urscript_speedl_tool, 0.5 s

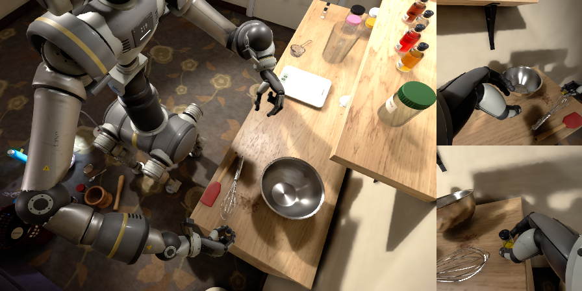R 33 755 77, 55 58 60, 75 -2 -67, 6, tips 13 26 104, 13 52 105, 5 37 60, -8 34 53, -18 33 48. L 136 548 398, -32 76 -56, -85 2 52, 27, tips 13 -20 105, 20 -59 105, 5 -59 105, -8 -34 56, -18 -33 50. Camera 769, 0 89 45, 100 0 0

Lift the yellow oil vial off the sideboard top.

speedl(in_tool([0.137, -0.030, -0.019, 0.04, 0.00, -0.03]), a=5) # right
rq_move(255) # right
set_thumb([0.002, 0.005, -0.003]) # right
set_index([0.001, -0.006, -0.001]) # right
set_middle([0.000, 0.000, -0.009]) # right
set_ring([0.000, 0.000, -0.005]) # right
set_little([0.000, 0.000, -0.005]) # right
speedl(in_tool([0.048, -0.011, 0.052, -0.08, -0.33, 0.27]), a=5) # left
rq_move(168) # left
set_thumb([0.000, 0.000, 0.000]) # left
set_index([0.000, 0.000, 0.000]) # left
set_middle([0.000, 0.000, 0.000]) # left
set_ring([0.000, 0.000, 0.000]) # left
set_little([0.000, 0.000, 0.000]) # left
